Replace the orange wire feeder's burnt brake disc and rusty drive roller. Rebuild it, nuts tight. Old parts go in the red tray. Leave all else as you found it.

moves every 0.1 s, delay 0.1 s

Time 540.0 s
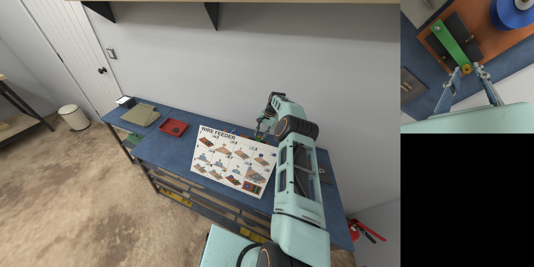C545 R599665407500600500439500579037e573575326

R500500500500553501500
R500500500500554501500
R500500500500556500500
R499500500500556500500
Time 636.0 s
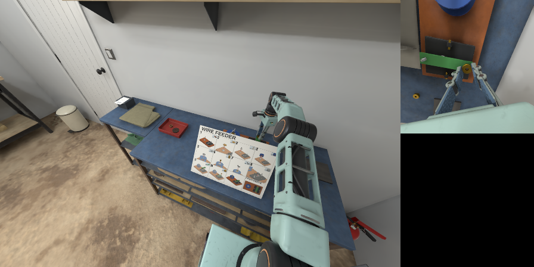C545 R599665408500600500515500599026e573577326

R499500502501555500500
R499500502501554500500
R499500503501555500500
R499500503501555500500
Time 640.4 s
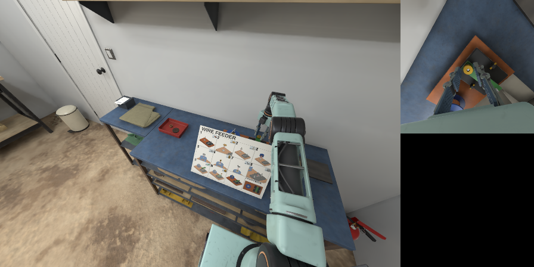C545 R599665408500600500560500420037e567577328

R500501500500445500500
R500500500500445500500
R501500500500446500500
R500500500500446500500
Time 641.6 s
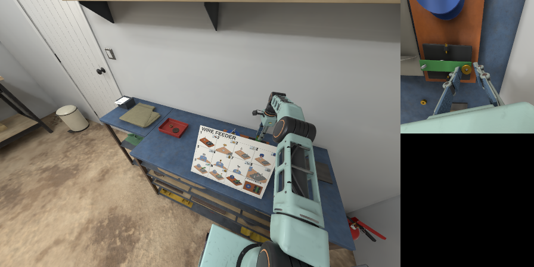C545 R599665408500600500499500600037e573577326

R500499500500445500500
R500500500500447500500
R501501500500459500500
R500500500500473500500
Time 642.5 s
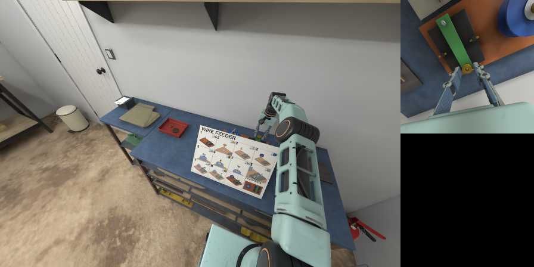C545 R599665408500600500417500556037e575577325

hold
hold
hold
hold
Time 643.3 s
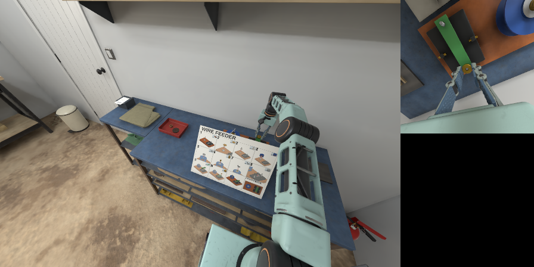C545 R599665408500600500420500561026e575577325

R499500500500548500500
R499500500500553500500
R499500501500554500500
R499500501500555500500
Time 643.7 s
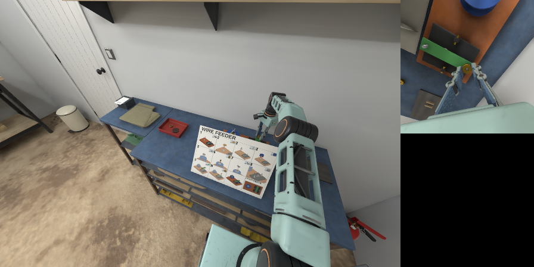C545 R599665408500600500483500599026e573577326

R499500502500556500500
R499500502500554500500
R499500502501555500500
R499500503501554500500
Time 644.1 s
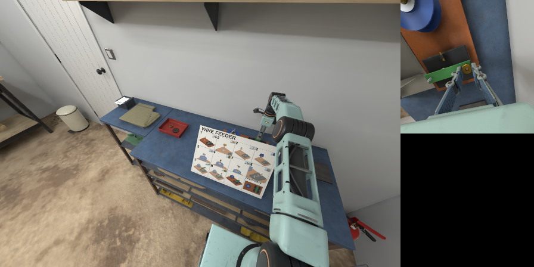C545 R599665407501600499562500578026e571576327

R499500503501555500500
R499500504501554500500
R500500504501555500500
R500500504501554500500
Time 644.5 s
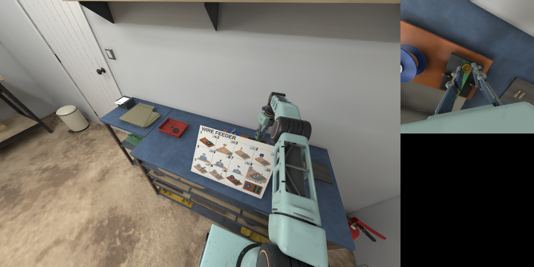C545 R599665407500600499599500516026e570577327

R500500504502556500500
R501500504502556499500
R501500504501554499500
R501500504501555500500
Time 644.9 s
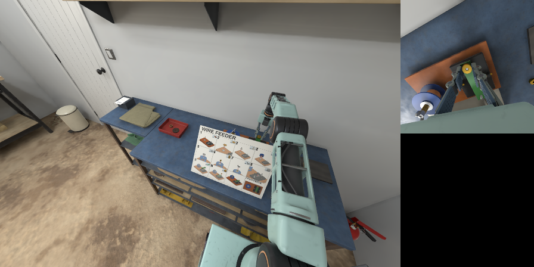C545 R599665407500600499579500438026e569577328

R502500503501554499500
R502500503501555499500
R502500503501555499500
R502500502501555499500
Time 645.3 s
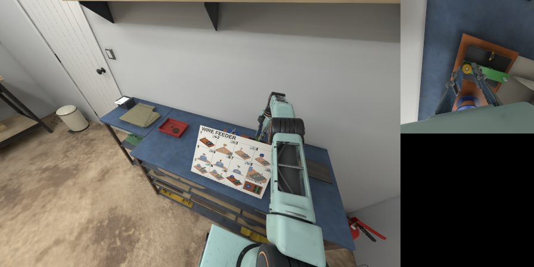C545 R599665407500600499507499400026e567577328

R502500502501556499500
R502500501500555499500
R502500501500555500500
R501500500500555500500
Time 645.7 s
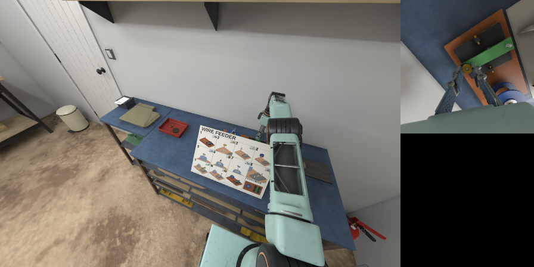C545 R599665408500600499423499436026e566579329

R501500500500552499500
R500500500500542499500
R500500500500527500500
R500500500500513500500
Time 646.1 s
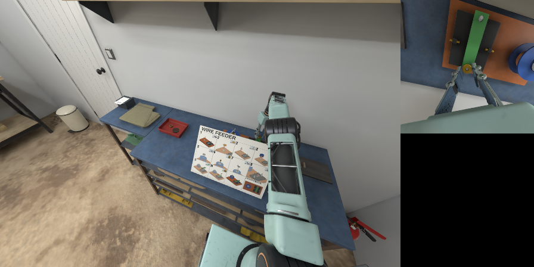C545 R599665408500600500400500495026e565579329

hold
hold
R500500500500500500511
hold
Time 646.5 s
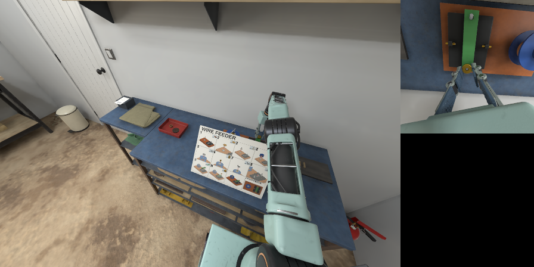C545 R599665408500600500400500507026e565579329

hold
hold
R500500500500498500500
R500500500500485499500
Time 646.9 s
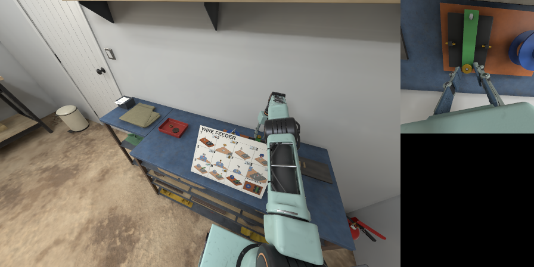C545 R599665408500600500400500506037e565579329

R500500500500471499500
R500500500500458500500
R500500499500449500500
R500500499500446500500
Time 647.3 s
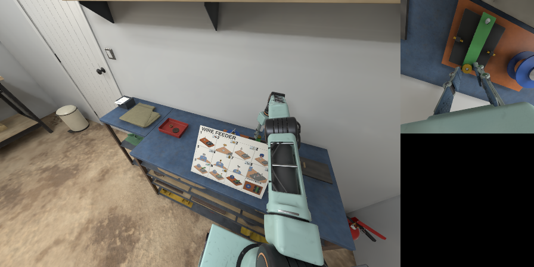C545 R599666408500600500406500467037e565578329

R500500500500445500500
R501500501500446500500e501503500
R500500500500446500500
R499500500500445499500
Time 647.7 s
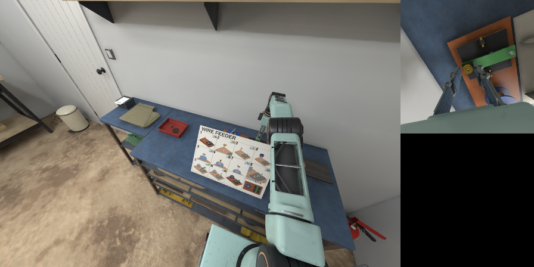C545 R599666408500600500460500408037e566578328

R500499500500445499500
R500499500499445500500
R501500500499446500500
R501501500500454500500
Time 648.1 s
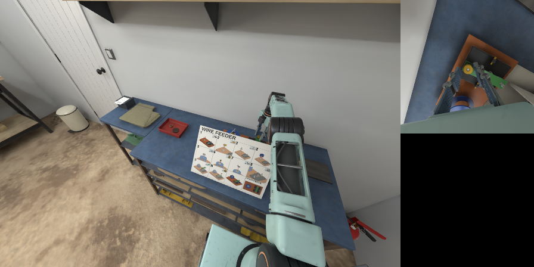C545 R599665408500600500543500409037e567577328

R500500500500465500500
R500500500500480500500
R500500500
hold
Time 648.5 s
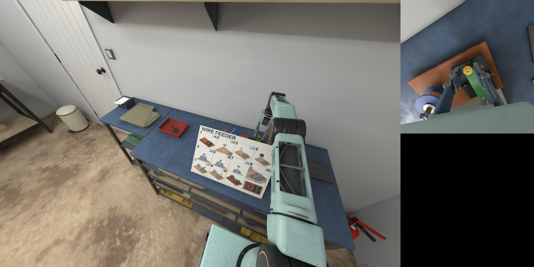C545 R599666408500600500583500444037e568578328

R500499500500500500500
R500500500
R500500500500500500463
hold
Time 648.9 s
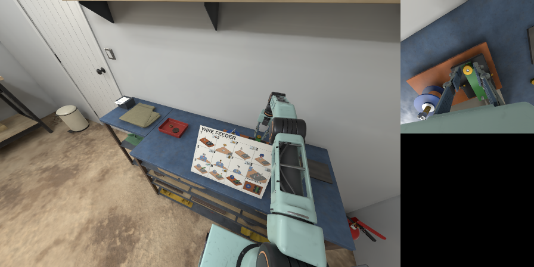C545 R599665408500600500583500445035e568578328

hold
hold
hold
hold
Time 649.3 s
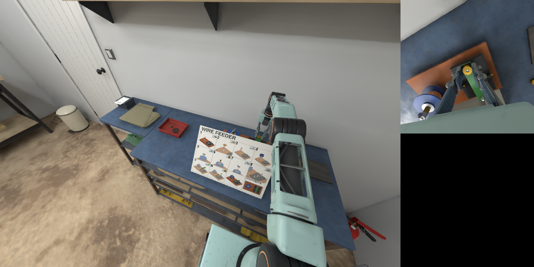C545 R599665408500600500583500445026e568578328

R499500500500503500500
R499500500500515500500
R499500500500529500500
R499500500500542500500
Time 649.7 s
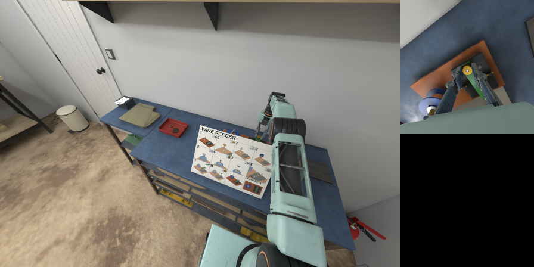C545 R599665408500600500573500432026e568577328

R499500501500550500500
R499500501501554500500
R498500501501555500500
R498500501501556500500
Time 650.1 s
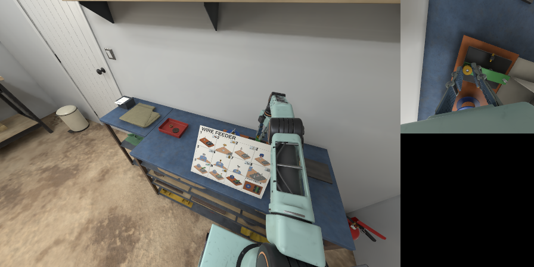C545 R599666407501600499496499400026e566577328

R498500502501556500500
R498500502501555500500
R498500503501554500500
R498500503501556500500
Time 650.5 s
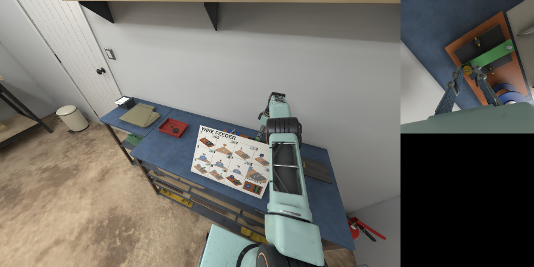C545 R599666407500600499423500436026e565578329

R499500503501554500500
R499500503501546500500
R499500504501536500500
R499500504501522500500
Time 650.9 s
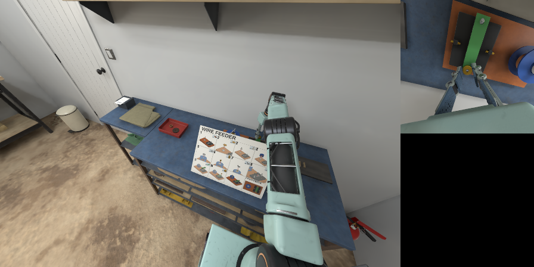C545 R599666407500600499400500499026e564579329

hold
hold
R500500503501501500516
hold
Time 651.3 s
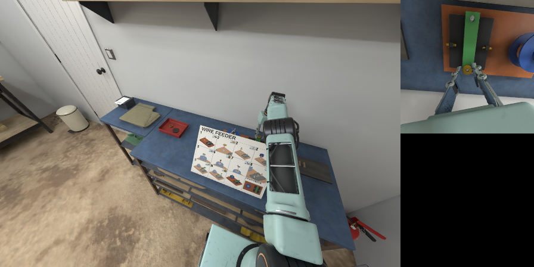C545 R599666407500600499400500505026e564579329

hold
R500501499
R500499499
R500493500
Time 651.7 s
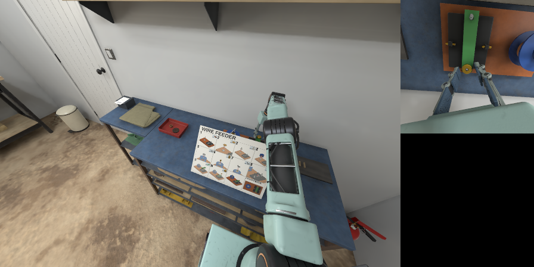C545 R599666408500600500400500506042e564579329

R500486501
R500473500
R501464497500497500500
R505463488500483500500
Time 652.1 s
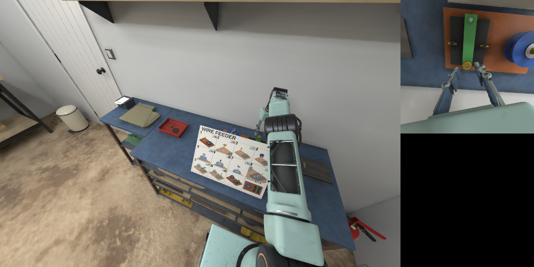C545 R599654408500600500400500504042e563572328

R510471477500468500500
R513484471500458500500
R514496468500454499500
R515502466500451499500
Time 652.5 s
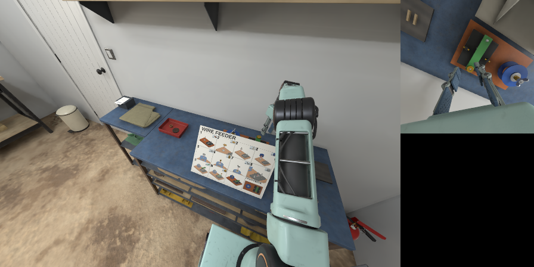C545 R603647398500600501410500457042e562558324

R514501466500450500500
R515501466500450500500
R515502466500450499500
R514502466500450499500
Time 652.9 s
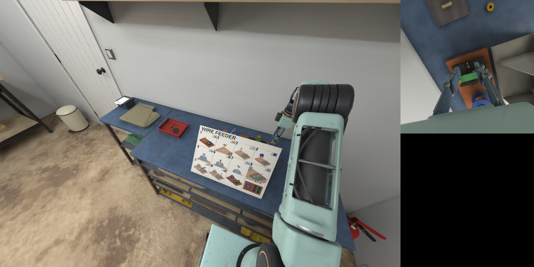C545 R610648383500600502464502407042e566544315

R514501467500451499500
R515501467500451499500
R515502466500450499500
R514501467500452499500
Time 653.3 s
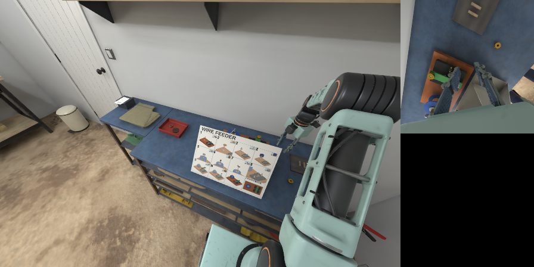C545 R616648368500600503537502407042e573535305

R515501466500451499500
R514502467500451499500
R514502467500452499500
R515502466500451499500
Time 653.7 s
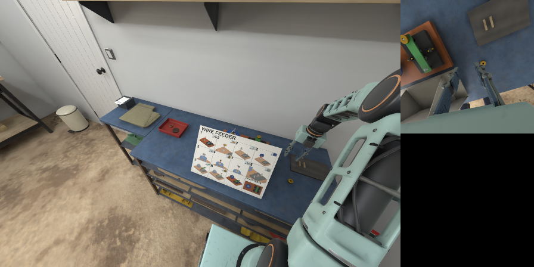C545 R622649353499600503591502458042e581529294

R514504467500452499500
R513513470500456499500
R511522475500463499500
R507530485500478499500
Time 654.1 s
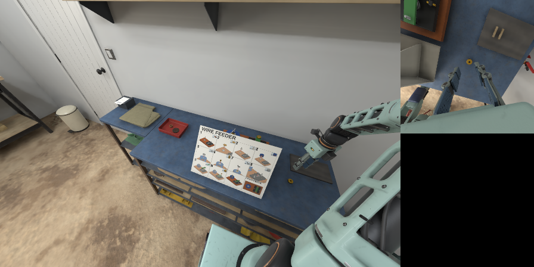C545 R629655339498600503595501531042e591528282

R503534494500491499500
R500534499
R500533500
R500528500
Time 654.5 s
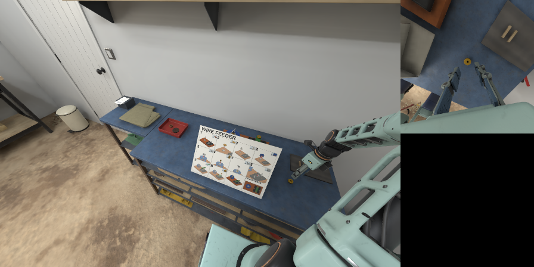C545 R629668337499600503592500539042e595533284

R500522500
R500515500
R500508500
R500503500
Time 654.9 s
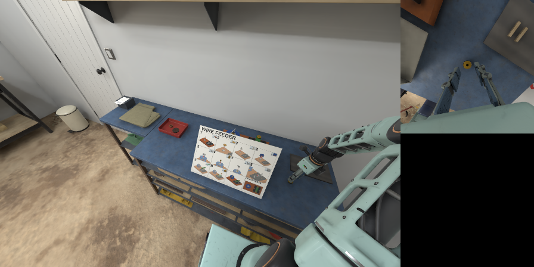C545 R629677337499600503592500538042e598539288

hold
hold
hold
R500505500
R500511500
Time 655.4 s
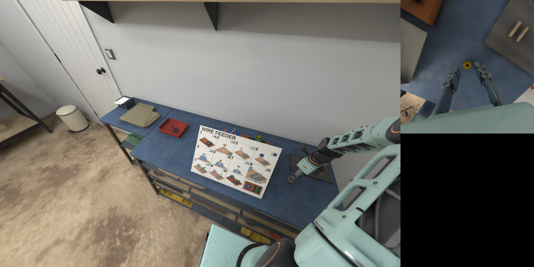C545 R629677337499600503592500538042e599540288

R500516500
R500517500
R500514500
R501508501
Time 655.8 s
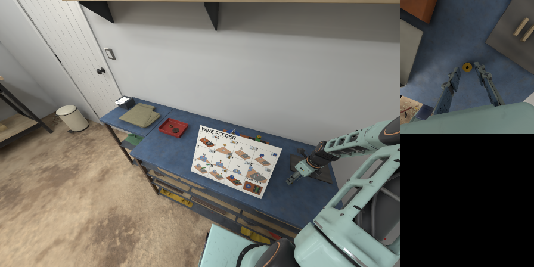C545 R629684337499600503592500538042e601544290

R500503500
hold
hold
R500500500
